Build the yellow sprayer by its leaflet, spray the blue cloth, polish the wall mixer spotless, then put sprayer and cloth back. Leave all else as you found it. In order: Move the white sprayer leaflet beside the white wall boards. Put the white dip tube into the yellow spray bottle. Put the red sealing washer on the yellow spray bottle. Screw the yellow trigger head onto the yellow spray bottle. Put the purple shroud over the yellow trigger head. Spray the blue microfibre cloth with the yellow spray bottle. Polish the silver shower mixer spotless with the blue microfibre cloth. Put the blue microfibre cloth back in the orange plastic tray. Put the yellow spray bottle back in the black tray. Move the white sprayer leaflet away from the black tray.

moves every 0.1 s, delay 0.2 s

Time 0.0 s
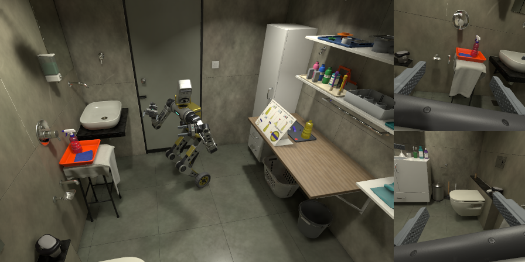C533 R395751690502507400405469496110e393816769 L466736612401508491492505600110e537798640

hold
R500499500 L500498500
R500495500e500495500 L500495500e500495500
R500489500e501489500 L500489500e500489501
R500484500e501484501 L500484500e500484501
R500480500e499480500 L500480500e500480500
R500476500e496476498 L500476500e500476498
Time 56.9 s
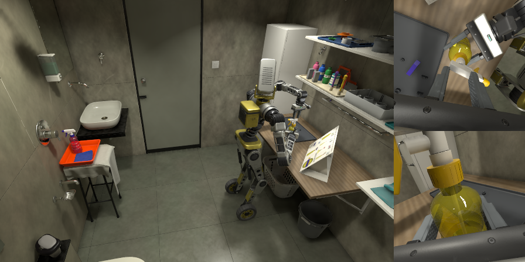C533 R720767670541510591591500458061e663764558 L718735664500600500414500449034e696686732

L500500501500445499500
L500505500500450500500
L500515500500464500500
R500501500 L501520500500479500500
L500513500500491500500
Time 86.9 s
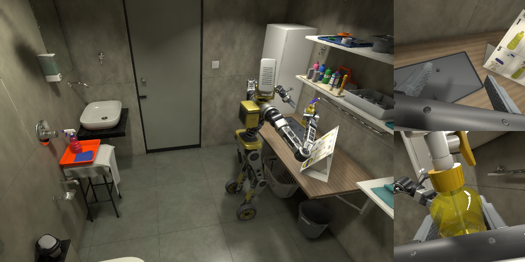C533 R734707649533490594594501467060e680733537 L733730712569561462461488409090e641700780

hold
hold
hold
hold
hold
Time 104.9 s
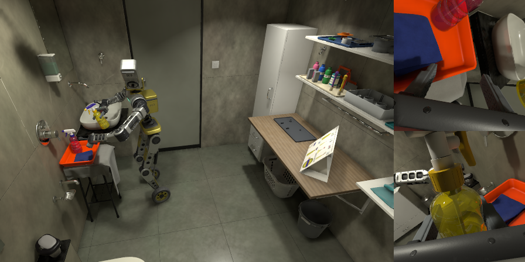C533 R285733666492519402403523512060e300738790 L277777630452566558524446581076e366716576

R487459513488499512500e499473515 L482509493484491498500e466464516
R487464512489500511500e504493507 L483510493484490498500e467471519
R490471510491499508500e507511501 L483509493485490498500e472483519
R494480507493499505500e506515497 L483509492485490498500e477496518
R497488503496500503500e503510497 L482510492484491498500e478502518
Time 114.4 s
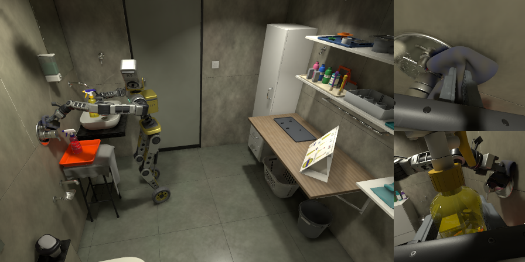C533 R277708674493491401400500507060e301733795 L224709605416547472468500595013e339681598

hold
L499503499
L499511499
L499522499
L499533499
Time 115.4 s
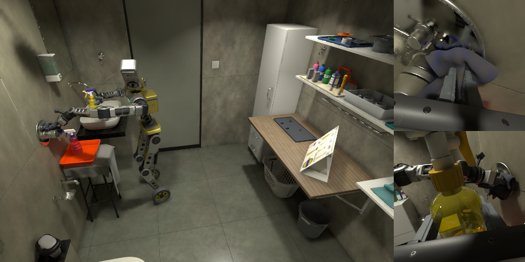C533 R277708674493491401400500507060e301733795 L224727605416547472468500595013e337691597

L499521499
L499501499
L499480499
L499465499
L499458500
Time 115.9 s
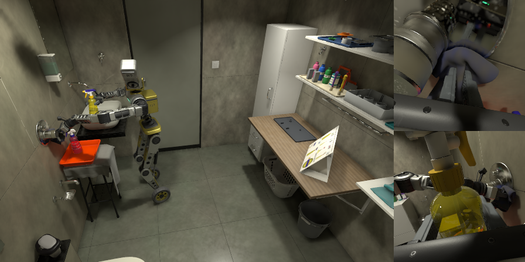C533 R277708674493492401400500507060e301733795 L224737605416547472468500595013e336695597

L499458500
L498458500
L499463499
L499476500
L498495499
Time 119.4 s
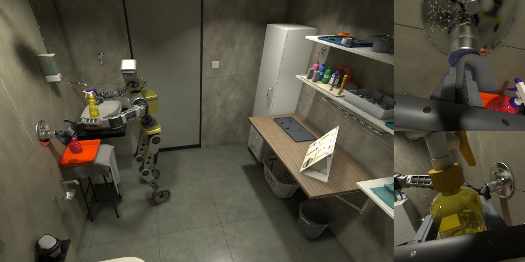C533 R277707674494491401400500506060e301733795 L247731593412546490488500599012e362691577

L500495481500500503500
L503491469499499505500
L506482466499501506500
L506472469499503506500
L498461475e507470504
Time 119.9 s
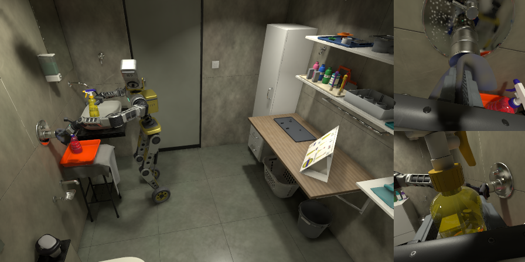C533 R277708674493491401400500507060e301733795 L248728587410543491490500599013e368691575

L489456482500501502500e495467510
L479456488e485476513
L473464490500501501500e478490513
L468477493e470501514
L466492496
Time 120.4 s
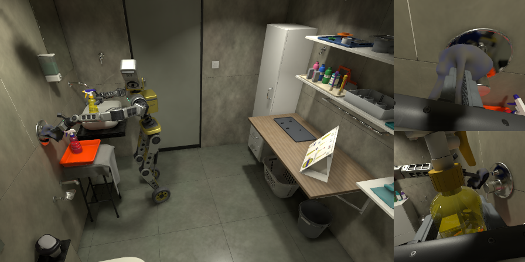C533 R277708674493491401400500507060e301733795 L243707577408538493493500600012e364679579

L473500499
L484503500
L494502500
hold
hold
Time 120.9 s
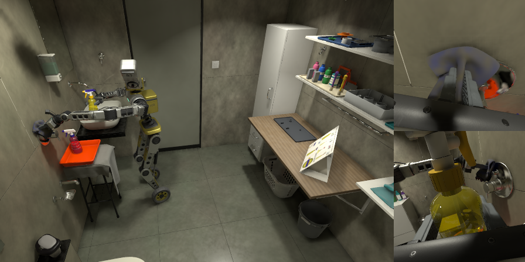C533 R277708674493492401400500507060e301733795 L230704575408538494493500600012e353683584

hold
hold
L499505501
L499514501
L499526501
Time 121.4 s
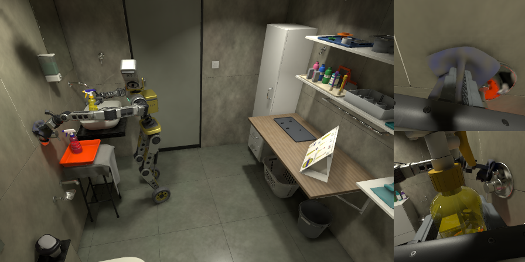C533 R277708674493491401400500507060e301733795 L230704575408538494493500600012e353684584

L499535501
L498543504
L497544506
L499541503
L500540501
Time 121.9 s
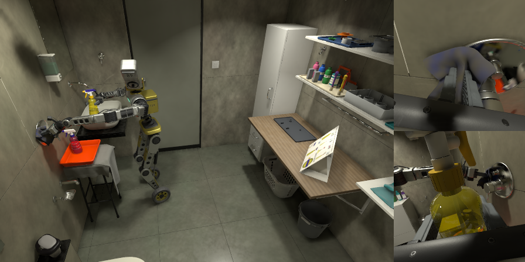C533 R277708674493492401400500507060e301733795 L230720575408538494493500600012e351689584

L499540501
L500537500
L501523497
L501508495
hold
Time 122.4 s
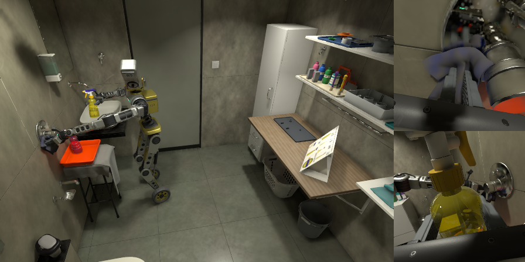C533 R277708674493492401400500507060e301733795 L230740575408538494493500600012e349699584

hold
L500499500
hold
hold
Le497491502
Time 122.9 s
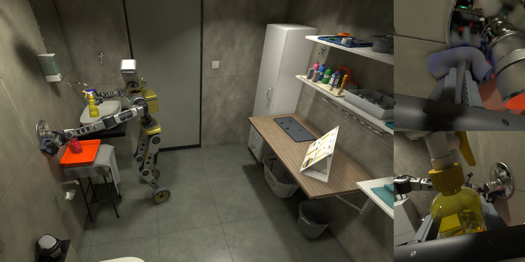C533 R277708674493492401400500507060e301733795 L230741573408538493493500600012e349698584

hold
hold
hold
hold
hold
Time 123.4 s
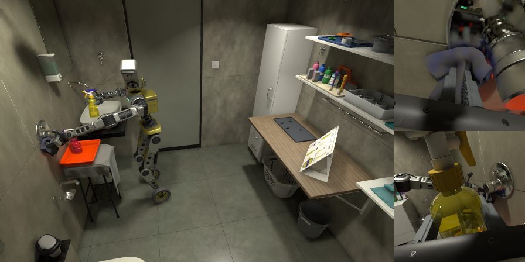C533 R277708674493491401400500507060e301733795 L230740573408538494493500600012e348696585

L501500500
hold
hold
hold
Le497493503
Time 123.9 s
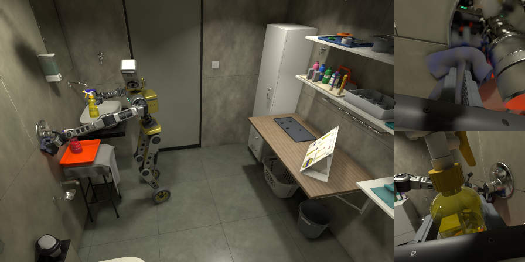C533 R277708674493491401400500507060e301733795 L230740573408538494493500600012e348696585

Le497493503
Le497493503
Le498494503
Le498495502
hold
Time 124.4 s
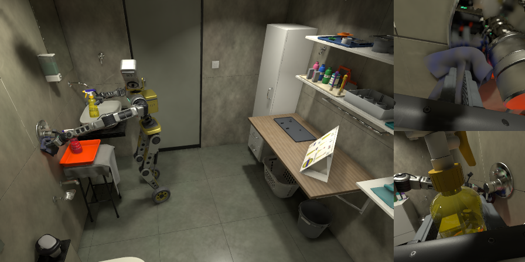C533 R277708674493491401400500507060e301733795 L230740573408538494493500600012e348696585

L500500501
Le501502499
L499499500500501500500e505514497
L500496496500503499500e508525491
L501493491500504498500e507526494
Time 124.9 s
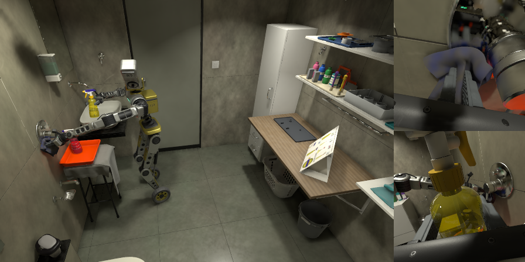C533 R277708674493491401400500507060e301733795 L230740573408538493493500600012e349698584

L502485490500505498500
L502477490499505499500
L501468492499504500500
L500465496500502500500
L500463499
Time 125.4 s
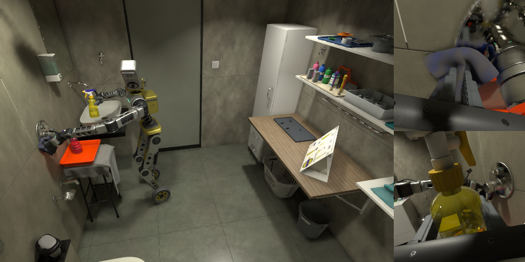C533 R277708674493492401400500507060e301733795 L230733568409541499499500600012e351704582

L500462500
L499462500
L499463500
L499468505
L498475511
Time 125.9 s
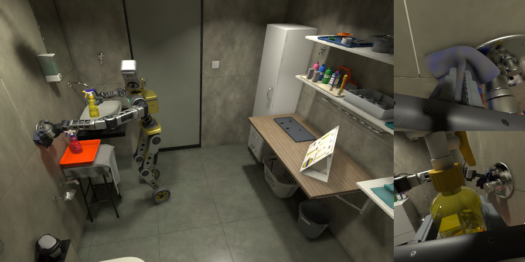C533 R277708674493491401400500507060e301733795 L230714568409541500500500600012e351695583

L497489516
L496504518
L497519514
L499531507
L499539504
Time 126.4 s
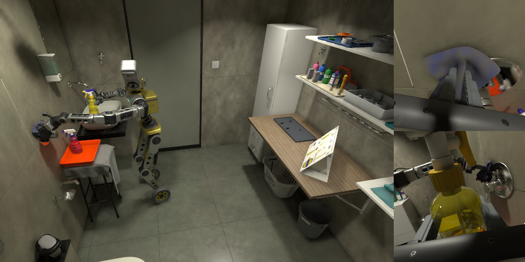C533 R277708674493491401400500507060e301733795 L229707574408540499499500600012e351691584

L497541506500502499500
L498538504
L500538502
L499539500
L499539501
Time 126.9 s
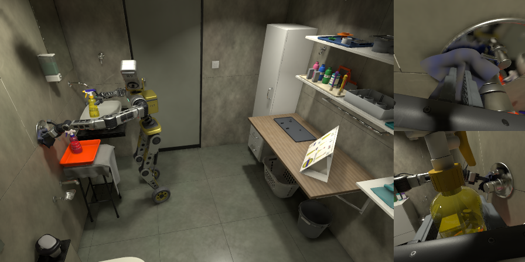C533 R277708675493491401400500507060e301733795 L229726575409541500500500600012e351700583

L499534502
L499527501
L499517500
L500507500
hold
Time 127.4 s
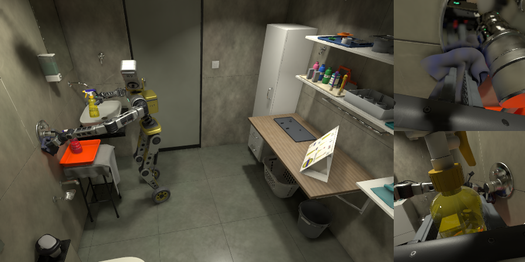C533 R277708674493492401400500507060e301733795 L229743575409541500500500600012e350709584

hold
hold
hold
L500500501
hold
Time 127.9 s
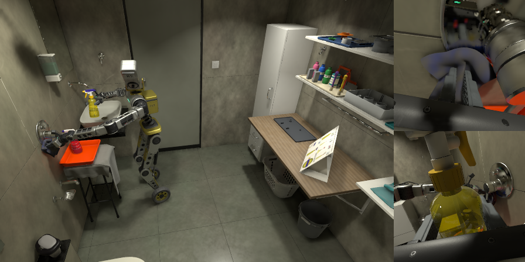C533 R277708674493491401400500507060e301733795 L229744575409541500500500600012e350709584

hold
L505499501499500501500
L511499502500499501500
L515500503500498501500e512480492
L517503505e513488490
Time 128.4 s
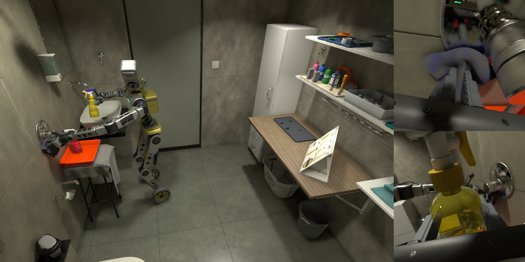C533 R277708674493491401400500507060e301733795 L230743575408540499499501600012e352705582

Re500500500 L517504507501500500500e518504489
L517503506501499500500e520514489
L519502505500499501500e522520489
L528506510500499501500
L536512515500498500500
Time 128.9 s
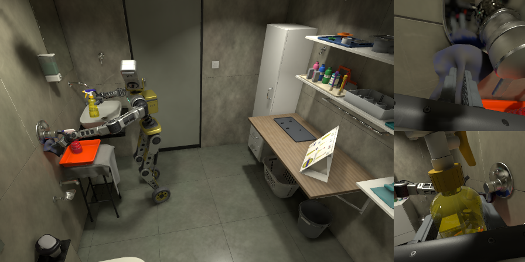C533 R277708674494491401400500507060e301733795 L239744578408539496496500600012e361708577

L534516520500499497500
L525521526500500493500
L513528533501500488500e495504502
L505532537501499485500e481499506
L499533539501499483500
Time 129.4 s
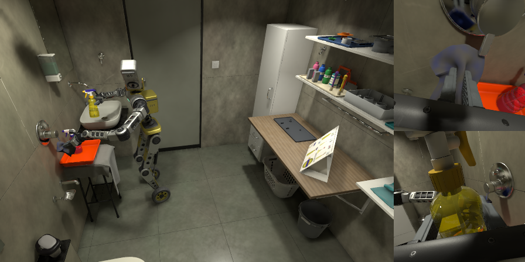C533 R277708674493491401400500507060e301733795 L254753588411545495494500600012e372718574

L498534540501499482500
L497534540501499482500
L497534539502499482500
L498535537502500483500
L499536533501500485500
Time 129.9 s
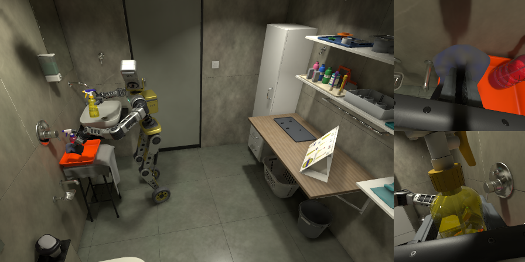C533 R277708674493492401400500507060e301733795 L254771609430571494492500600012e354719582

L499540524501499489500
L500543515500499493500e484515520
L501544507500500497500
L500539502
L500533500
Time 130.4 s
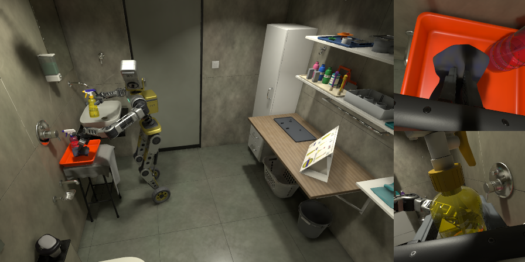C533 R277708674493492401400500507060e301733795 L253792622446584495491500600012e344726594

L500525500
L500516500
L500509500
hold
L501501500
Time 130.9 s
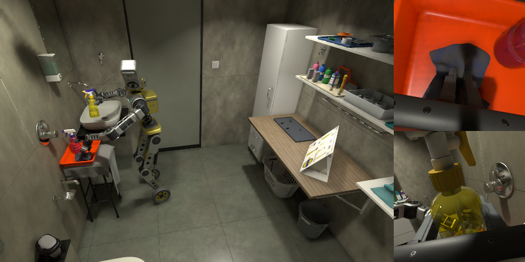C533 R277708674493492401400500507060e301733795 L253806622446584495491500600012e344733598

hold
hold
hold
L500500500500500499540
L500500500500500499540
